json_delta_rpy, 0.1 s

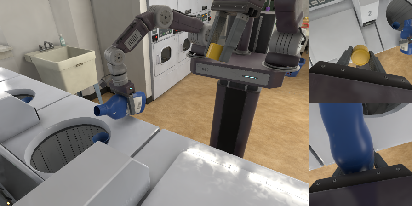R 501 -350 37, -9 2 -100, -9 -100 -1, 60. L 561 54 366, 29 -17 -94, -52 -85 -1, 49. Camera 1043 200 512, -70 -51 -51, -56 82 -4

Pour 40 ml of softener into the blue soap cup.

{"right": {"position": {"x": -1.4, "y": 0.2, "z": -2.0}, "rotation": {"roll": 0.3, "pitch": 0.9, "yaw": 0.2}, "grip": 0.46}, "left": {"grip": 0.35}}
